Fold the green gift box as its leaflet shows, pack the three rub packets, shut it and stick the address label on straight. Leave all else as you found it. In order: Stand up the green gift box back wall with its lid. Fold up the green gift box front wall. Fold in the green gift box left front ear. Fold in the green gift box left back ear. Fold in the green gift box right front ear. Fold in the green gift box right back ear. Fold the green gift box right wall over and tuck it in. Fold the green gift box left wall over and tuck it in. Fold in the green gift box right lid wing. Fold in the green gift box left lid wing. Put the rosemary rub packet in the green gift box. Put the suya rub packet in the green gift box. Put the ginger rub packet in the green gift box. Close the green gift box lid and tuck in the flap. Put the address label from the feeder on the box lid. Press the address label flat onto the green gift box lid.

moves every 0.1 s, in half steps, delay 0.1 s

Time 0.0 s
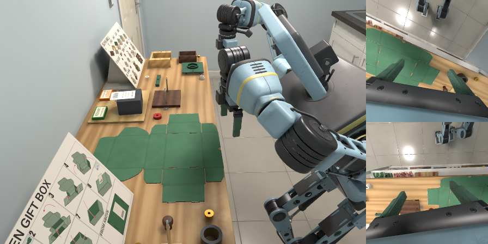C534 R547627538501600500518500402110e605588586 L537632440499600500518500402110e566600372

hold
R500494500e491508508 L500494500e493508502
R502480501e475510519 L502480501e482516507
R502464501e473500522 L502464501e480510510
R500452500499500502500e479484514 L500452500499500502500e485498513
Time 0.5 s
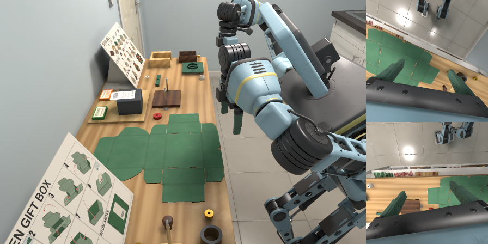C534 R547623538501600500518500402110e602590588 L537629440499600500518500402110e564602373

R500448500e484476508 L500446500e488490516
R502452501e488470503 L500450500e493482512
R500460500e490468503 L500460500e501472506
R498468499e490468503 L498470499e503468500
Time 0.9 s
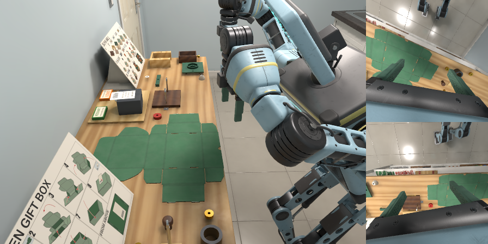C534 R547612538500600500518500402110e598585590 L537617440499600499518500402110e562599376

R497482500501500498500e491478505 L498484499501500498500e502476497
R497498500e492494504 L497500500
hold
L500500500
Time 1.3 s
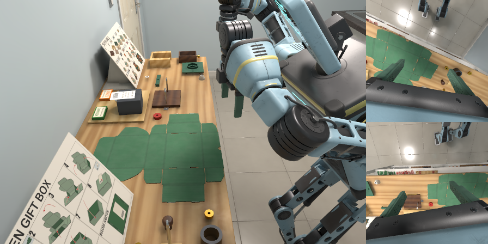C534 R547610538501600500518500402110e596580591 L537615440500600500518500402110e562595376

hold
hold
hold
L500500503
L502500507504498498500
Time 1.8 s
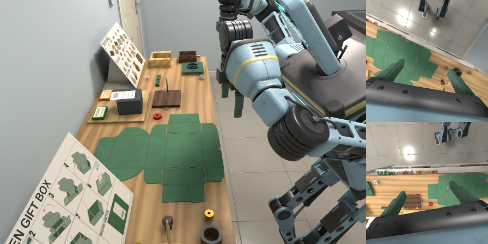C534 R547609538501600500518500402110e596580591 L537615440499600500518500402110e562595376

L505502514507496498500
L507502518511494496500e502500494
L508502522514492495500e503498492
L510502526516490495500e502502491
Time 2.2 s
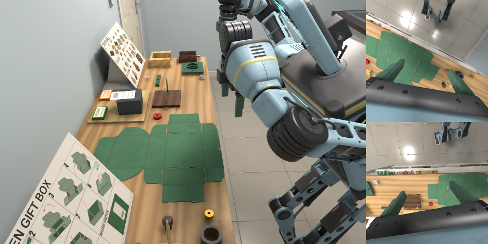C534 R547609538501600500518500402110e596580591 L538615443501600505521504402110e562595375

L513502533519488492500e501506493
L515500537523484490500e501504493
L518500539525482487500e501506488
L518494542528482484500e501506488
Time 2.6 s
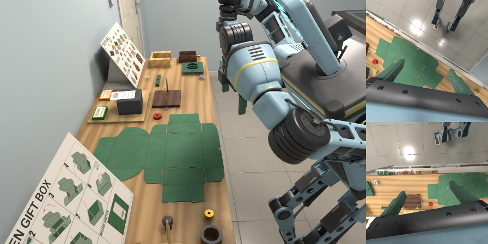C534 R547610538501600500518500402110e596581591 L541616450506598519531517406110e562596374

L520490546529480479500e501508488
L523486548531476476500e501506488
L526480551531474473500e501512486
L525474550532472469500e501512486
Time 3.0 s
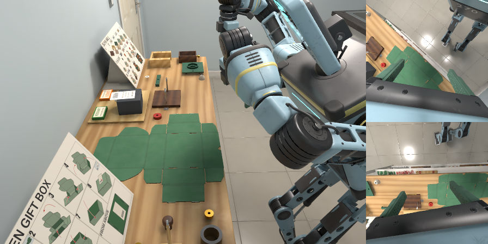C534 R547609538501600500518500402110e596580591 L545614460515590542548530418110e563597371

L524466551535470464500e503510482
L522458550535468459500e505510481
L517452546534468453500e503512482
L514446544534468450500e502514484
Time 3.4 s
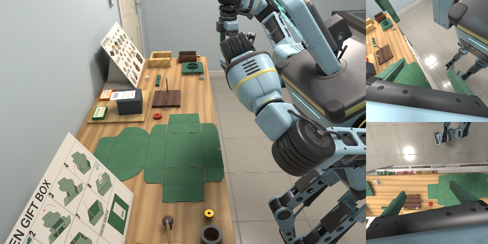C534 R547609538501600500518500402110e596580591 L551606471524570567574531440110e563599368

L508440539534466446500e503514482
L500434533535466439500e505512481
L490430525533466435500e506512479
L481430518533466432500e506514479
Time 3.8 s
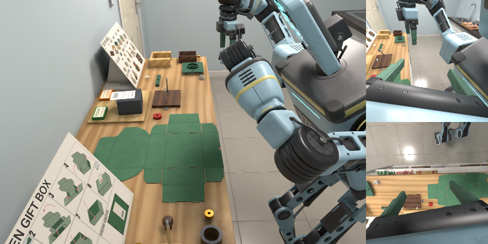C534 R547609538501600500518500402110e596580591 L553593480527539588594507468110e564601365

L470432510534468427500e507514478
L459434501534470423500
L448440492534470420500
L438448485534470417500
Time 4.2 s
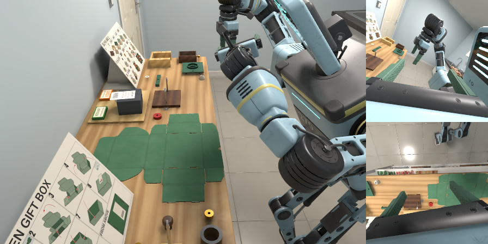C534 R547609538501600500518500402110e596580591 L547578482515503599590459487110e565604360

L430460476534472417500
L422472467535472416500
L418486459535472416500
L416500452537472417500
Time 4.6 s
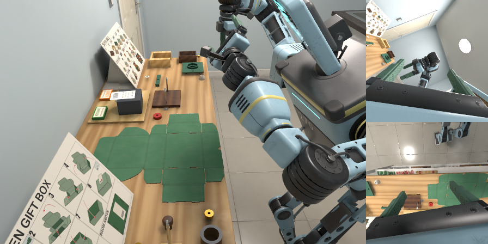C534 R547609538501600500518500402110e596580591 L531569477486476596551415486110e567607356

L414516448538472418500
L416532442537470420500
L422544437536470421500e509506485
L430558433536470424500e512504481
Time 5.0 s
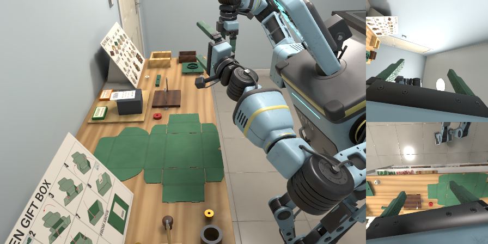C534 R547609538501600500518500402110e596580591 L513572466449472581496406465110e568611353

L437568431535468429500e509508485
L447580431533466432500e508510486
L458582430533464435500e509508485
L471588430531464438500e509510485
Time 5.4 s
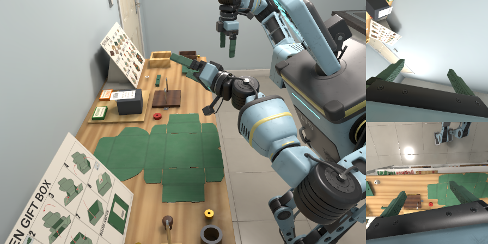C534 R547609538501600500518500402110e596581591 L499586451421489560462432437110e571613349

L481590430527462442500e509508485
L491590433524462446500e507504491
L502586436522462452500e507504491
L511584437520464455500e509506489
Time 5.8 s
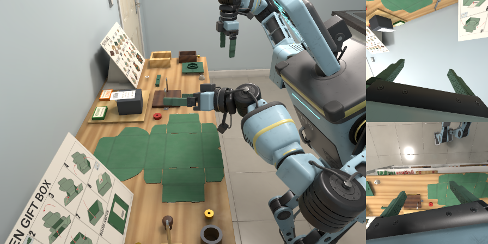C534 R547609538501600500518500402110e596580591 L494606436409518536460468414110e573615346

L517582439517464458500e507506491
L523570442514466463500
L526564447511468466500
L528558451509468469500
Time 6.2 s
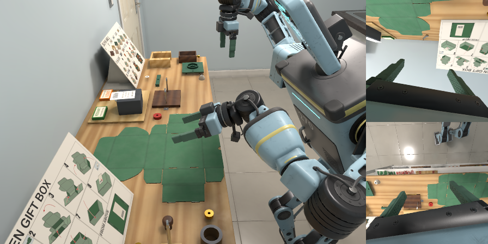C534 R547609538501600500518500402110e596580591 L497624422411543516478491403110e575616343

L529552456505470474500
L529544462504474478500e506500492
L529538466503478480500e506498492
L526530470502480481500e504500495
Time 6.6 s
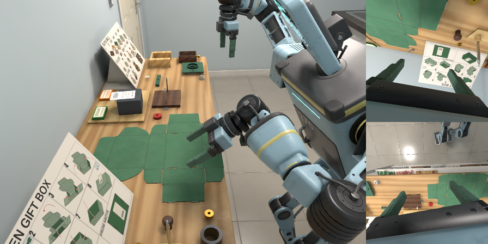C534 R547609538501600500518500402110e596580591 L504636412420560500500500400110e576618342

L522526474501484486500e504502495
L518518481500486490500
L514514485501490493500
L508506493501494496500
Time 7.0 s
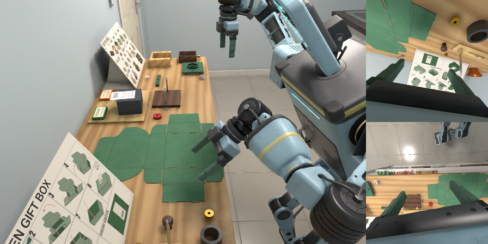C534 R547609538501600500518500402110e596581591 L509642406428569491513500401110e577618341

L505506496
hold
hold
hold
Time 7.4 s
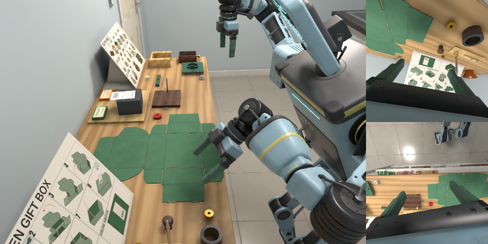C534 R547609538501600500518500402110e596581591 L510643405430570489515500401110e577618341

hold
R500500497497502500500
R499502494493506499500
R500504490488510499500
R501504486484514498500e508506509
R502504481477518497500e511510511
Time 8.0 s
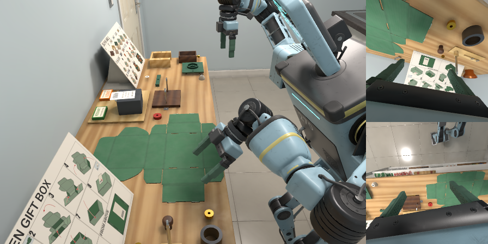C534 R547610536501600495514495401110e596582592 L510643405430570489515500401110e577618341

R501504476472522496500e510518513
R499502472468524493500e509524515
R497498468462528491500e511526516
R495492464459532488500e509530517
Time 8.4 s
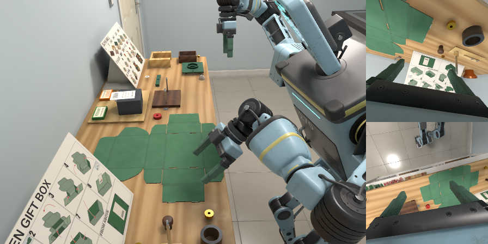C534 R547610531502597475497475403110e599585595 L510643405430570489515500401110e577618341

R495486458454536484500e509534517
R492478455449538478500e508538519
R490468454444540472500e505544519
R486460456440542466500e504548518
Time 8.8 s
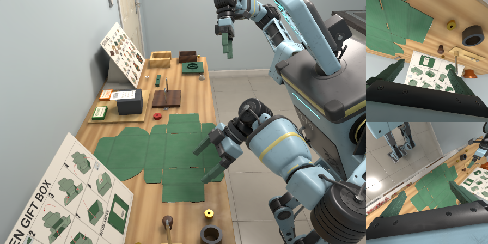C534 R546607522502582443467446422110e601592598 L510642405430570489515500401110e577618341

R482450461438540459500e501550516
R476440466434538451500e496552515
R468432473430536443500e490556513
R462428481429532435500e485554509
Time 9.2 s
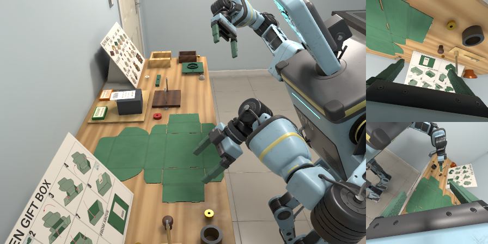C534 R542596514499546411429437468110e601603602 L510643405430570489515500401110e577618341

R455426490428526426500e482554507
R446426498427520421500e475556503
R435434505428514414500e467554500
R424444510428508406500e464554495
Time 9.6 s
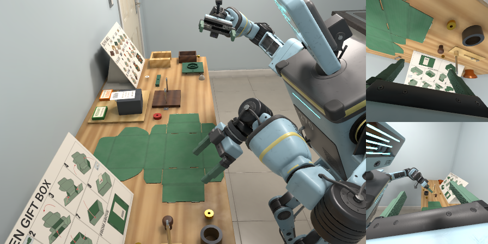C534 R532580511489496401403481511110e597615603 L510643405430570489515500401110e577618341

R416456511429500402500e459548491 Le498498499
R409474506429492399500e456544489
R403490498429486392500e448536482
R400514486435482391500e446530478
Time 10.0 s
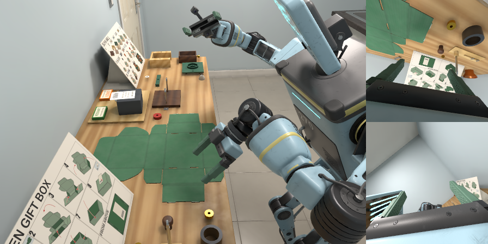C534 R514571514470460414418557502110e588625601 L510643405430570489515500401110e577618341

R405532472441480391500e444524474
R412550454446478390500e444516472
R422566437451478391500e442508467
R436582423458480391500e443500466
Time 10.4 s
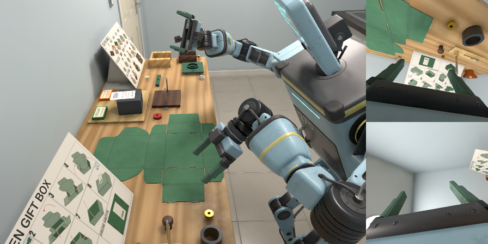C534 R493578508445459427488590458110e575630596 L510642405430570489515500401110e577618341

R452598412465482392500e444494464
R469602410471488394500e447486464
R482606415481494397500e448478460
R499608423489500403500e455470463
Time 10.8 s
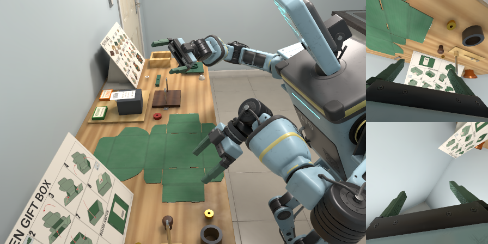C534 R482599490432491427558553438110e562629587 L510643405430570489515500401110e577618341

R510608435497506409500e460466464
R514600453504512417500e461464459
R512588474511518427500e469462466
R511576493515524435500e473458466
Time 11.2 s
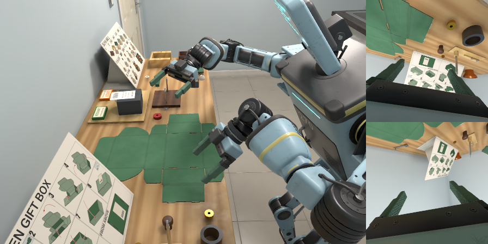C534 R484622475437535430575502434110e553622579 L510643405430570489515500401110e577618341

R514564505517526442500e477456467
R516554512519526449500e479458468
R518546519521526456500e483458469 Le500500500
R522538524522528459500e490458474
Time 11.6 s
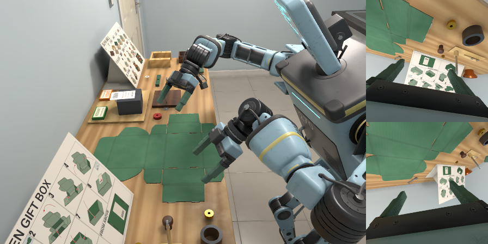C534 R487637476449568448556481420110e548613572 L510642405429570489515500401110e577618341

R522528527520528465500e491458473
R522520527520526470500e493466477
R522514527520524475500e494470478
R520510526517522478500e498472483
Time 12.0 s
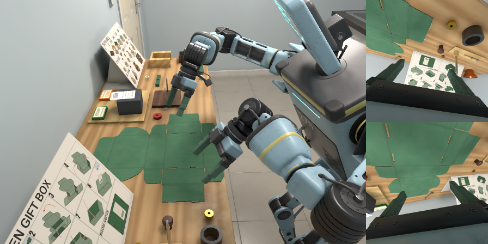C534 R492643481462587470533482407110e546605566 L510642405429570489515500401110e577618341

R519506525516518482500e498474483
R516502522514516485500e498480486
R512502517511514489500e498482486
R510502513509510492500e500484490
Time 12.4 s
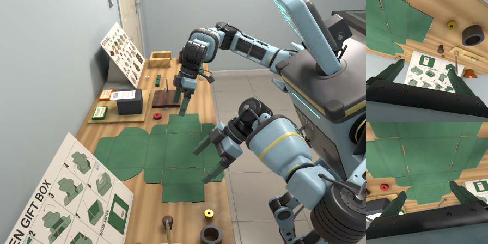C534 R496644487471595486517491402110e546599563 L510642405429570489515500401110e577618341

R507498511506506495500
hold
R502498501501502498500
hold
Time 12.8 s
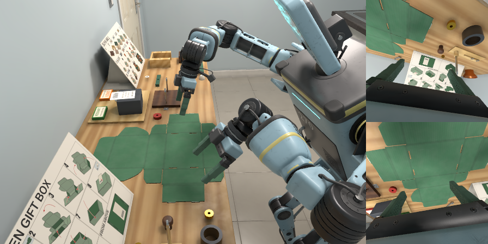C534 R498645489475597492511495401110e546597562 L510642405430570489515500401110e577618341

R498500499
hold
hold
hold
B502502494
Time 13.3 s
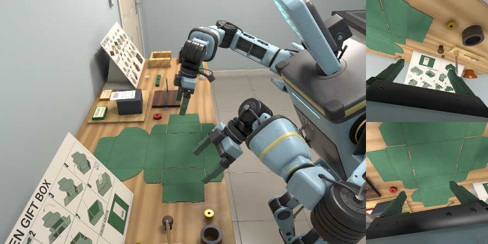C534 R498644489475597493510495401110e546597561 L510643405430570489515500401110e577618341

B508506479
B515512461
B520515451
B520515451
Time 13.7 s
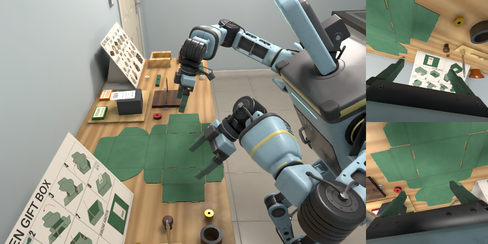C534 R497644495475597494504495400110e549597564 L504642411429570494509500400110e567618342

B516512460
B509507477
hold
L504498501500500500500
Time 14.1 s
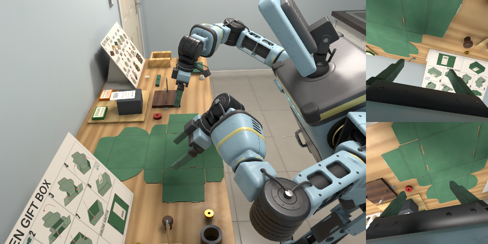C534 R495645506475597497492495400110e556597568 L492643421429570502497500400110e547618345

hold
hold
hold
R470512500 L474514530500500500490
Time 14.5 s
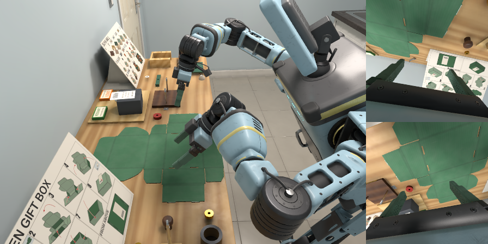C534 R496644506475597497493495400110e556597568 L493643421429570502498500400110e547618345

R440522502 L451526560
R428530505 L440532575
R429528503 L441530573
R432524500e471512462 L442528571e471508574
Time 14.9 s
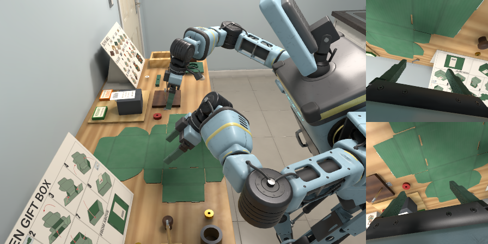C534 R485649506475597497493495400110e551600564 L484647432429571502498500400100e541621356

R432524500e471512460 L443528570e475506574
R430526502e470518457 L442530571e479510580
R432530503e470520454 L441532573
R433532501 L441532573
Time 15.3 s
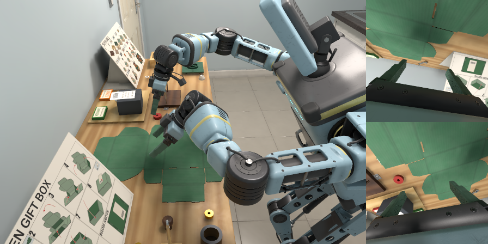C534 R470654506475597497493495400110e544603554 L471653447429571502498500400100e535623373

R436534501 L443532570
R446542501 L446538567
R456550501 L449548562
R466560501 L466568544
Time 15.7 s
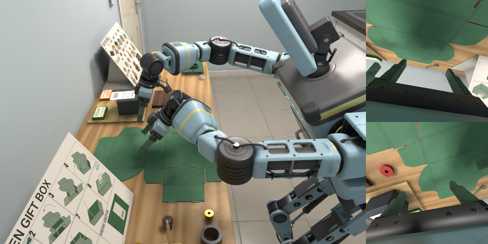C534 R456662506475597497493495400110e538610543 L459661463429571502498500400100e533627393

R479560501 L483584522e507538536
R490538500 L492584507e507536513
R498512499502500501500 L497570500
L502546501500502500500
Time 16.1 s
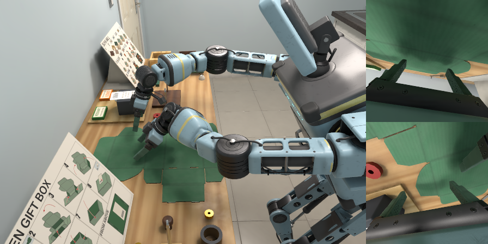C534 R451674507475597497493495400110e536617538 L453678469429571502498500400100e535634403

L501532498
L500532497
R494504501
hold
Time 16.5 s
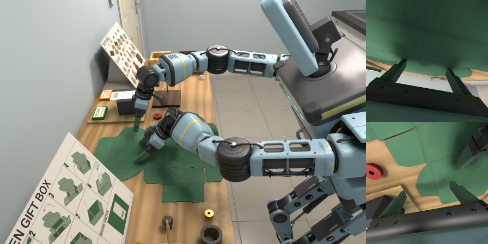C534 R452674507474597497493495400110e536617538 L454680470427569503497501400100e535636403

hold
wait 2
R494502501
R493502499
R493504499
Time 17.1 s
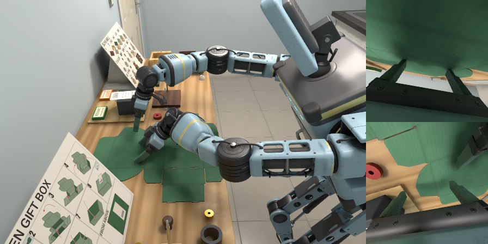C534 R452674507474597497493495400110e536617538 L454680470427568503497501400100e535636403

hold
hold
hold
L499526494
L501520496
